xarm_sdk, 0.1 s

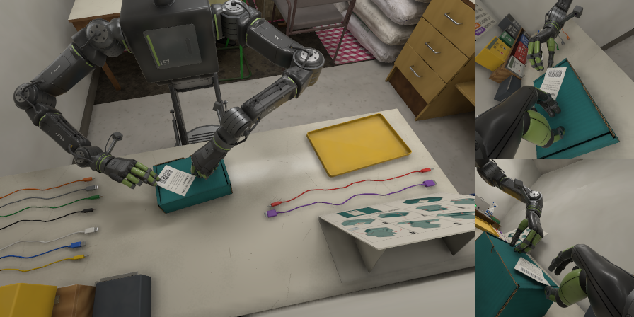R 497 -133 98, 43 65 -63, 35 52 78, 27, tips 14 25 125, 24 67 126, 7 68 125, -10 40 67, -21 40 59. L 483 43 89, 0 -1 -100, -23 97 0, 24, tips 15 -27 125, 23 -66 125, 6 -66 125, -10 -41 66, -22 -39 60. Base. Camera 870 105 755, -52 5 -85, 17 98 -5
right.set_servo_cartesian([497.3, -132.5, 98.5, 128.7, 0.1, 146.4])
right.set_gripper_position(243)
right.move_thumb(14.2, 24.9, 124.6)
right.move_index(23.8, 67.2, 125.9)
right.move_middle(6.6, 67.6, 125.3)
right.move_ring(-9.7, 40.2, 66.5)
right.move_little(-21.0, 39.6, 59.1)
left.set_servo_cartesian([483.1, 42.7, 88.5, -179.7, -0.1, -167.0])
left.set_gripper_position(210)
left.move_thumb(15.0, -27.1, 124.6)
left.move_index(23.4, -65.6, 125.1)
left.move_middle(6.4, -65.9, 125.2)
left.move_ring(-9.9, -40.5, 66.4)
left.move_little(-21.6, -39.4, 59.6)
base.move(0.0, 0.0, 0.0)

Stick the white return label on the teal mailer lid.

right.set_servo_cartesian([496.8, -127.5, 104.3, 128.8, 0.0, 146.4])
right.set_gripper_position(232)
right.move_thumb(15.2, 26.9, 124.6)
right.move_index(23.7, 67.1, 125.9)
right.move_middle(6.6, 67.5, 125.4)
right.move_ring(-9.8, 40.3, 66.7)
right.move_little(-20.8, 39.6, 59.1)
left.set_servo_cartesian([482.1, 43.2, 81.7, -179.8, -0.4, -167.1])
left.move_thumb(15.0, -28.1, 123.6)
left.move_index(23.4, -65.8, 125.1)
left.move_middle(6.4, -66.2, 124.8)
left.move_ring(-9.9, -40.6, 66.5)
left.move_little(-21.4, -39.5, 59.5)
